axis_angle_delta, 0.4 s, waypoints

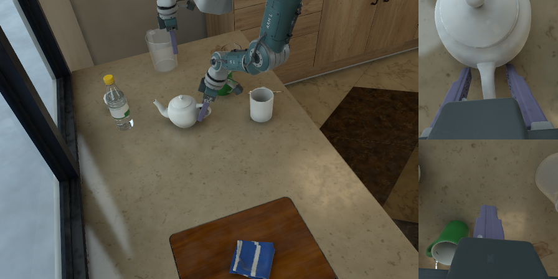R 199 -290 167, 0 0 -100, -8 -100 0, 0. L 181 -56 46, 34 -17 -93, -45 -89 0, 47. Camera 375 841 862, -16 -67 -72, -95 31 -8

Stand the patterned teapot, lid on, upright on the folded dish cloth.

right gripper: 0.0
left position: 0.0 0.0 0.0; gripper: 0.0
